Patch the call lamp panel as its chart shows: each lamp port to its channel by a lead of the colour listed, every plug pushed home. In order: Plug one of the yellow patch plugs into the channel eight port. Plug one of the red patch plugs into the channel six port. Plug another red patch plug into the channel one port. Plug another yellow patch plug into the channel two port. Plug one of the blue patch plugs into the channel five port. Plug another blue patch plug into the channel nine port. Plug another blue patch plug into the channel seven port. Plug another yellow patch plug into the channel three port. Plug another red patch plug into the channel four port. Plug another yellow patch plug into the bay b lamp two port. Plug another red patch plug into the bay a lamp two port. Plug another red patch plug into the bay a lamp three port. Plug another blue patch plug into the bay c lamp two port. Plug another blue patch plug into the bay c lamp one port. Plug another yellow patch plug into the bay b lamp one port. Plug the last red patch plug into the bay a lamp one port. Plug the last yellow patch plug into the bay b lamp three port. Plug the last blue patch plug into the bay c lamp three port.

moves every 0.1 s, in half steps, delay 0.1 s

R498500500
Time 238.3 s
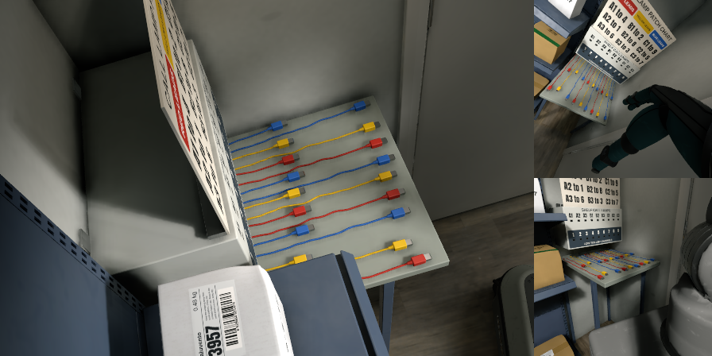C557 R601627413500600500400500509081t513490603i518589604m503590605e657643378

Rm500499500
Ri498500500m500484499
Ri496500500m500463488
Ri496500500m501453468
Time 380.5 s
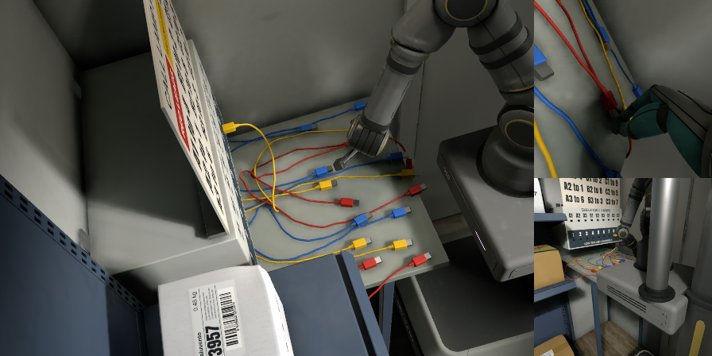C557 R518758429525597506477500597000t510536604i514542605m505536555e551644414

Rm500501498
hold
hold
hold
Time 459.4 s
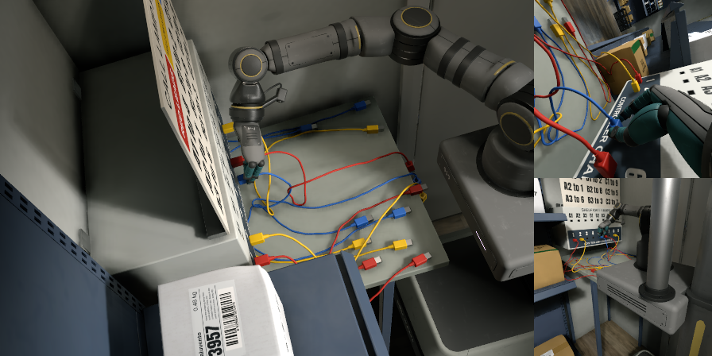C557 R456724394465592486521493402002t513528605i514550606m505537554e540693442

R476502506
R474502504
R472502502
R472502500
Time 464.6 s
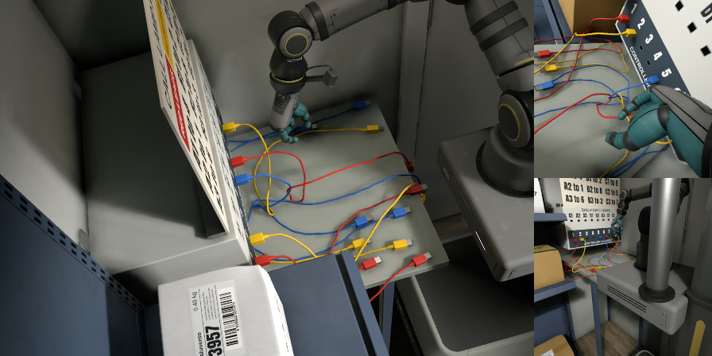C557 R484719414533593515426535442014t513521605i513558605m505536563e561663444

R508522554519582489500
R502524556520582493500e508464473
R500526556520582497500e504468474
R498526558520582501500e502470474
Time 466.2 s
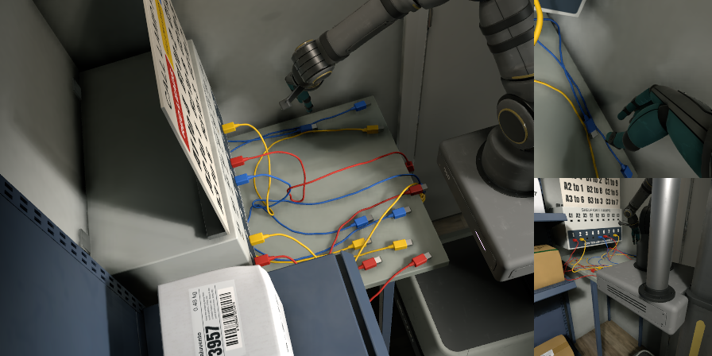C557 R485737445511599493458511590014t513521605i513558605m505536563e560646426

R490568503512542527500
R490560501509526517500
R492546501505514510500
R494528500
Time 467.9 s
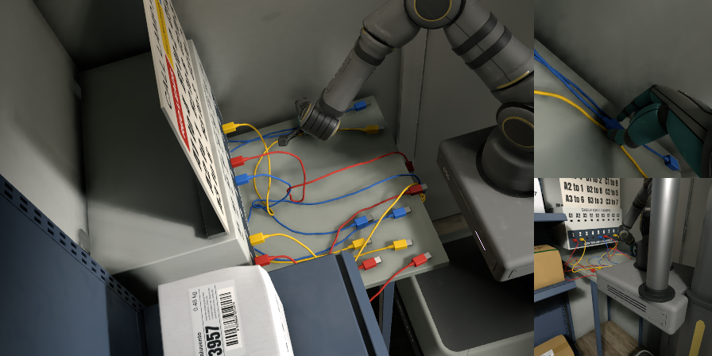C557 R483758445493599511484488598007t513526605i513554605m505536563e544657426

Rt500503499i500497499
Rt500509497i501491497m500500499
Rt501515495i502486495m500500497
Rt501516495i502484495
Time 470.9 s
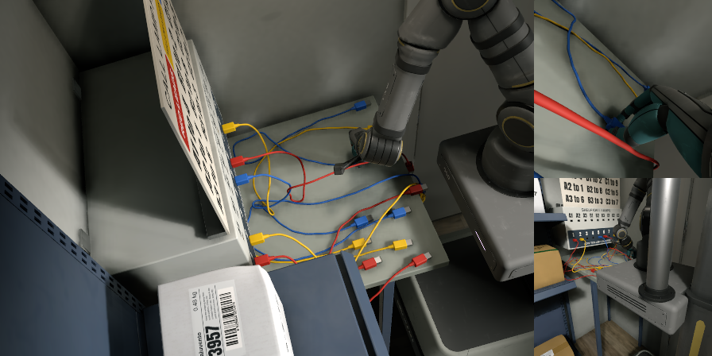C557 R511758419495600499486500599005t513527605i513552606m506538553e553645417

Rt500498500i500502500
Rt500498500i500503500
Rt500494499i500505499m500499503
Rm500498504
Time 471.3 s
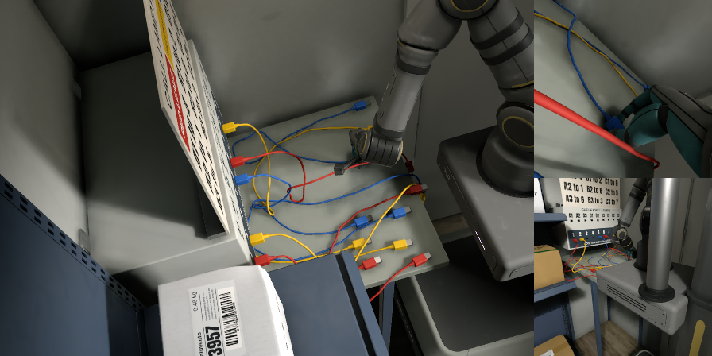C557 R511759419495600499486500599009t513525605i513554606m506538553e553645417

Rt500497500i500502500m500498506
Rt500499500m500500505
Rm500501505
hold
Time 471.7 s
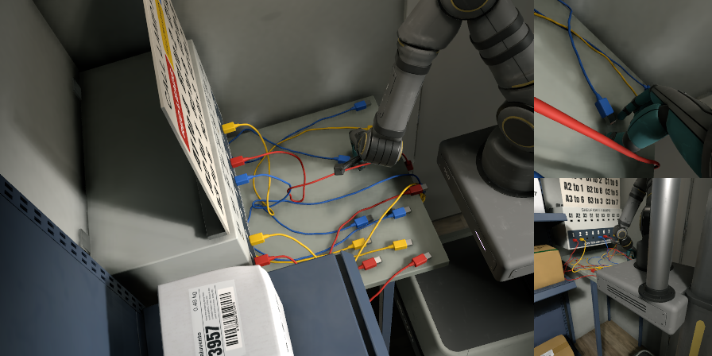C557 R511759419495600499486500599014t513520605i513558605m506536559e553645417

hold
hold
R498498500
R498494500
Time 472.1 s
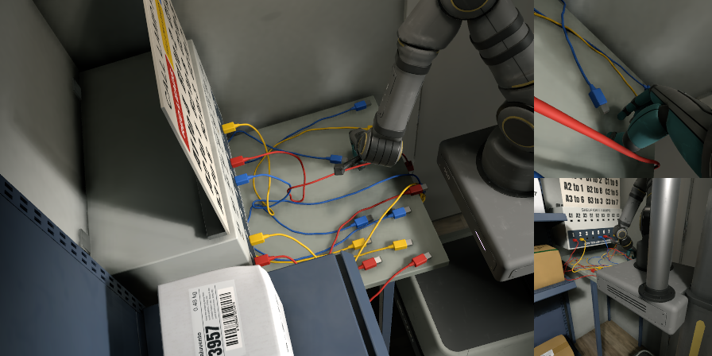C557 R511759419495600499486500599014t513521604i513558606m506537562e553645417

R498482502
R496464506
R493442510
R487422517500498500500
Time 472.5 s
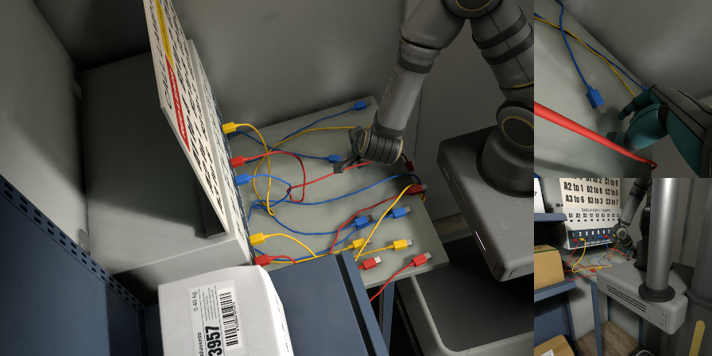C557 R511756420495600499486500599014t513521604i513558606m506537562e555643416

R483414521498490498500
R481418519496476496500
R481434515494458494500
R483450511493442492500
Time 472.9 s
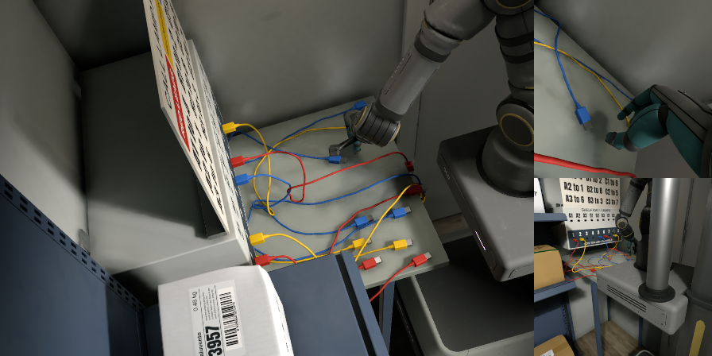C557 R509744422495600498482501598014t513521604i513558606m506537562e566636408

R484462507496430494500
R486468505500422496500
R488472503502420498500
R488474501506420500500
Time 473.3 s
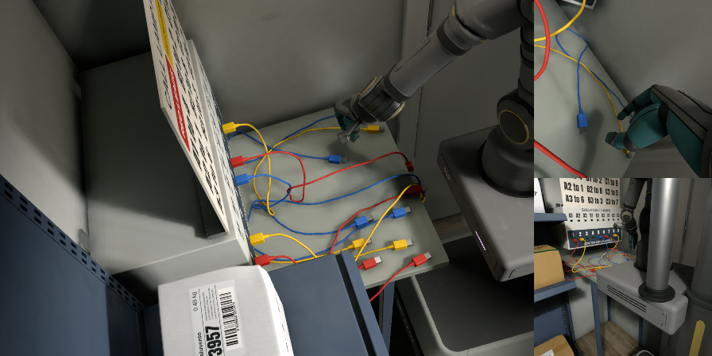C557 R506737424500600494451505587014t513521604i513558606m506537562e575633397

R490476501508428503500
R490478501508442505500
R494484502508460505500
hold
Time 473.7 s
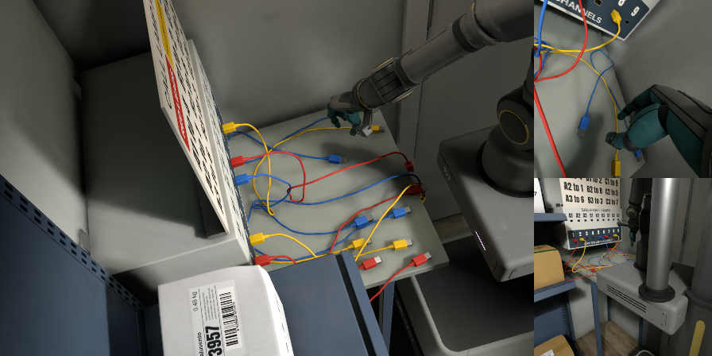C557 R505733424501600498421502561014t513521604i513558606m506537562e580632390

hold
hold
hold
hold
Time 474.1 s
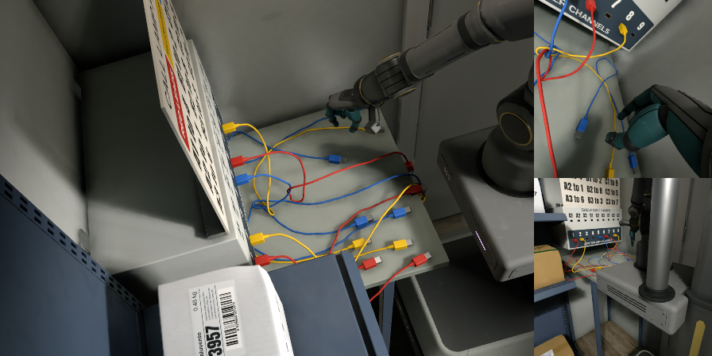C557 R505732424500600501415499553014t513521604i513558606m506537562e581632390

R494500500500494494500
R490502501499488488500
R482504499499476478500
R478506497498466468500
R470508496497452460500
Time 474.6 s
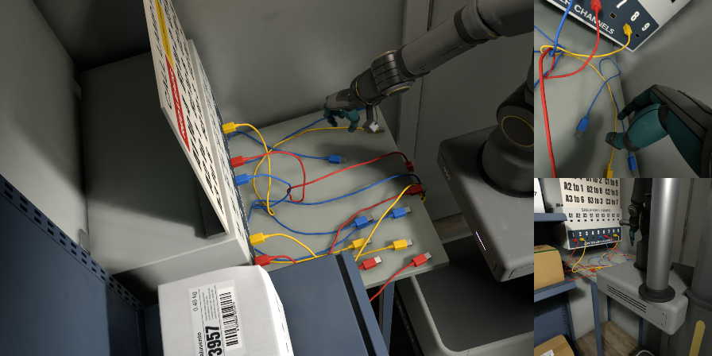C557 R504732424504600501413504549014t513521604i513558606m506537562e580632393

R465510492495442456500
R463510492491436456500
R461508492489434457500
R464508494485432461500
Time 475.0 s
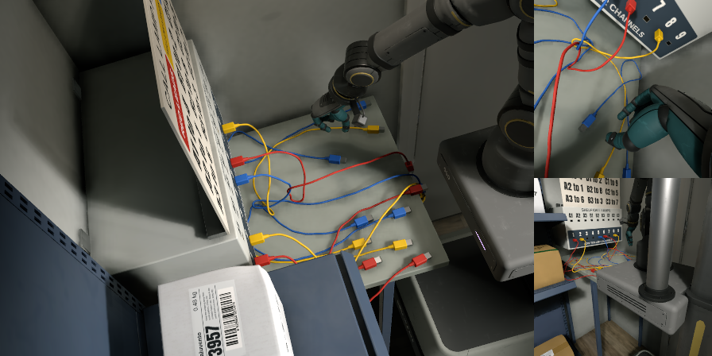C557 R500734423526597503406525524014t513521604i513558606m506537562e572633400

R466510494484430463500
R470514494480430465500e434544570
R474518494476430469500
R480522495472430472500
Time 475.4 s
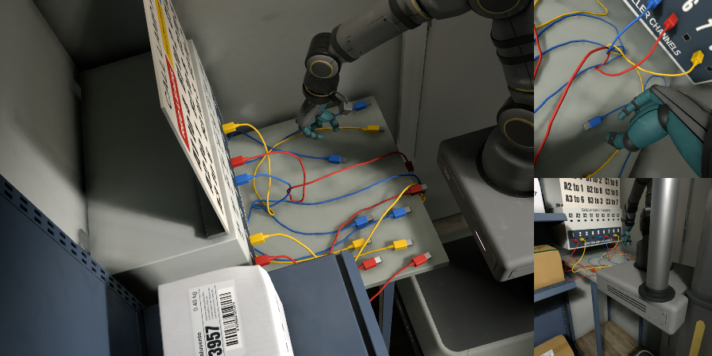C557 R495735422544589508412545486014t513521604i513558606m506537562e561638410

R486526497470430476500
R490530497467430478500
R492532499465430482500
R494532496461432485500
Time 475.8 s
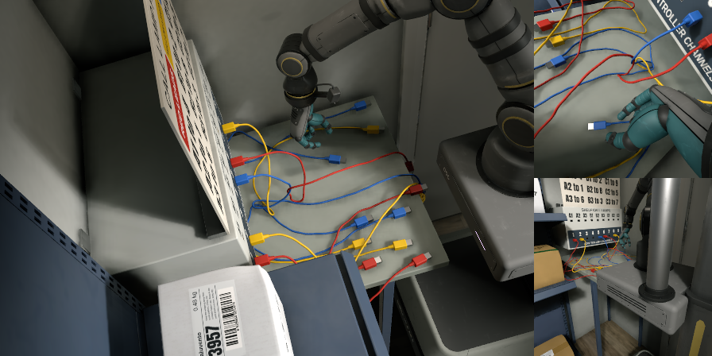C557 R493739422553584514431551449014t513521604i513558606m506537562e551648421

R494530496459434487500
R494532496455436491500
R494532496453438493500
R494534498456446495500
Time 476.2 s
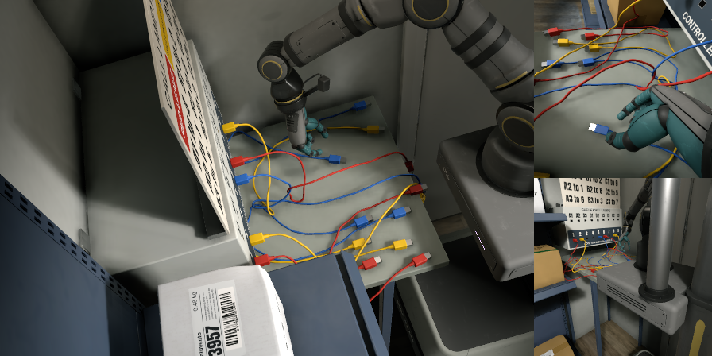C557 R492744422554583515460541418014t513521604i513558606m506537562e544659428

R494534500462456496500
R494530502472468498500
R496524504482480499500
R498516504
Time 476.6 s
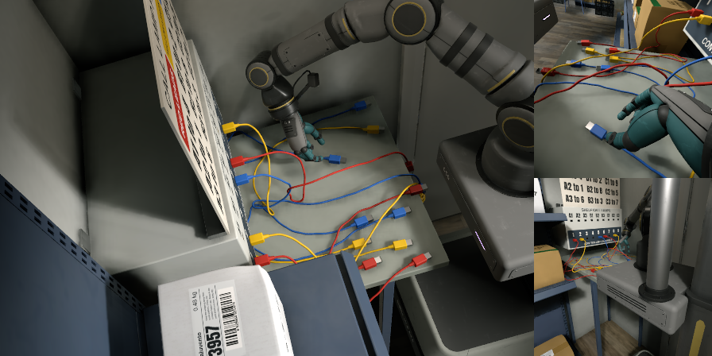C557 R491749421552585511484522404014t513521604i513558606m506537562e538672432

R498508502496496500500
hold
hold
hold
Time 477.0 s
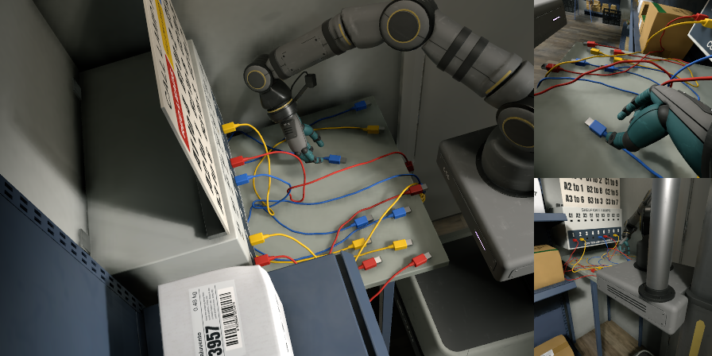C557 R490751422552585509489518402014t513521604i513558606m506537562e536675433

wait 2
R506508500
R512518499
R520530503
R524536502t500503500i500496500
R524536504t500505500i500494500
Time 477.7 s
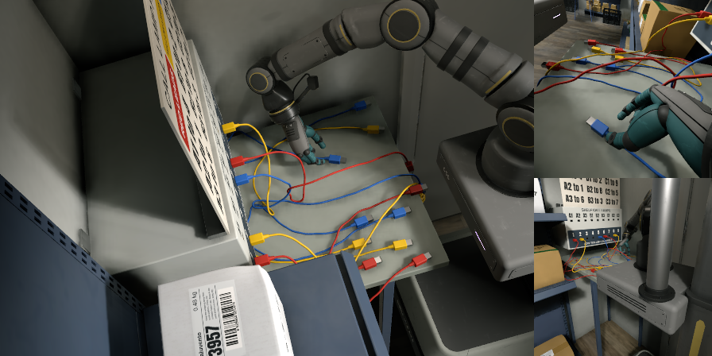C557 R492753422551585509489518402014t513521604i513558606m506537562e537675433

R520530503t500505500i500494500
R512520501t500504500i500494500
Rt500504500i501494500
R502504500t500501500i500497500
